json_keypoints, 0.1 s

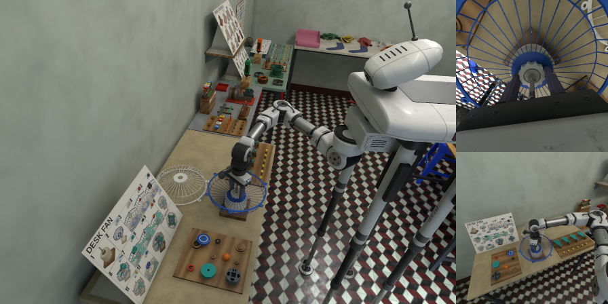R 666 31 106, 1 0 -100, 70 -72 1, 49. Base. Camera 732 970 1044, -1 -79 -61, -100 -2 5
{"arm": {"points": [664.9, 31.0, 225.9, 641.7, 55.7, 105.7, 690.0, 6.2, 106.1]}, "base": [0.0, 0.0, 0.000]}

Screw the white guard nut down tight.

{"arm": {"points": [664.9, 30.9, 225.8, 646.6, 53.6, 105.7, 685.1, 7.9, 106.0]}}
